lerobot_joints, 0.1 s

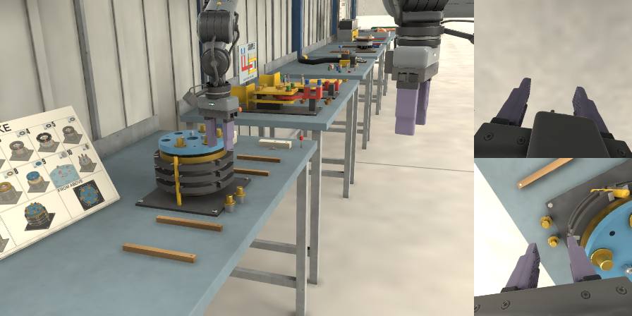R joints 90 50 -120 85 -60 3 -57, 500 -379 187, 0 0 -100, 5 -100 0, 42. L joints 103 13 -118 68 -71 21 60, 600 129 332, 0 0 -100, -100 -9 0, 64. Torso joints 608. Base. Camera 1340 369 523, -73 -60 -32, -63 78 -3
{"right_j1.pos": 90.0, "right_j2.pos": 50.0, "right_j3.pos": -120.2, "right_j4.pos": 85.0, "right_j5.pos": -60.1, "right_j6.pos": 2.6, "right_j7.pos": -56.9, "right_grip.pos": 44, "left_j1.pos": 102.6, "left_j2.pos": 13.1, "left_j3.pos": -118.4, "left_j4.pos": 67.5, "left_j5.pos": -70.7, "left_j6.pos": 20.8, "left_j7.pos": 60.0, "left_grip.pos": 68, "t1.pos": 607.8, "forward.pos": 0.0, "left.pos": 0.0, "turn_left.pos": 0.0}

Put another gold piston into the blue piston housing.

{"right_j1.pos": 89.1, "right_j2.pos": 48.8, "right_j3.pos": -121.7, "right_j4.pos": 84.2, "right_j5.pos": -58.0, "right_j6.pos": 2.6, "right_j7.pos": -65.4, "right_grip.pos": 44, "left_j1.pos": 102.6, "left_j2.pos": 13.1, "left_j3.pos": -118.4, "left_j4.pos": 67.5, "left_j5.pos": -70.6, "left_j6.pos": 20.9, "left_j7.pos": 60.0, "left_grip.pos": 68, "t1.pos": 607.8, "forward.pos": 0.0, "left.pos": 0.0, "turn_left.pos": 0.0}
